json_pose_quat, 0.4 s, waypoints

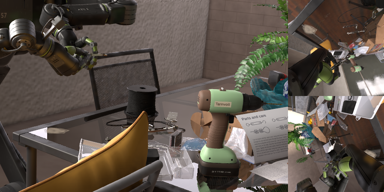R 465 -42 247, -20 98 6, 51 15 -84, 0, tips 15 42 125, 18 52 126, 6 45 62, -10 42 56, -22 41 51. L 467 8 241, 100 2 3, -3 13 99, 0, tips 18 -36 106, 19 -53 108, 6 -45 62, -10 -43 56, -22 -41 51. Camera 1436 -1062 481, -57 78 -24, 80 60 7
{"right": {"position": [0.465, -0.042, 0.247], "rotation": [0.715, -0.637, -0.256, -0.131], "gripper": 0.000, "thumb": [0.015, 0.042, 0.125], "index": [0.018, 0.052, 0.126], "middle": [0.006, 0.045, 0.062], "ring": [-0.010, 0.042, 0.056], "little": [-0.022, 0.041, 0.051]}, "left": {"position": [0.467, 0.008, 0.241], "rotation": [0.533, 0.453, 0.528, 0.481], "gripper": 0.000, "thumb": [0.018, -0.036, 0.106], "index": [0.019, -0.053, 0.108], "middle": [0.006, -0.045, 0.062], "ring": [-0.010, -0.043, 0.056], "little": [-0.022, -0.041, 0.051]}}

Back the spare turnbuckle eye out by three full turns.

{"right": {"position": [0.468, -0.041, 0.249], "rotation": [0.571, -0.499, -0.568, -0.320], "thumb": [0.017, 0.054, 0.120], "index": [0.019, 0.040, 0.122], "middle": [0.006, 0.044, 0.063], "ring": [-0.011, 0.042, 0.056], "little": [-0.021, 0.041, 0.051]}, "left": {"thumb": [0.020, -0.046, 0.101], "index": [0.022, -0.041, 0.100], "ring": [-0.011, -0.043, 0.055], "little": [-0.021, -0.041, 0.051]}}
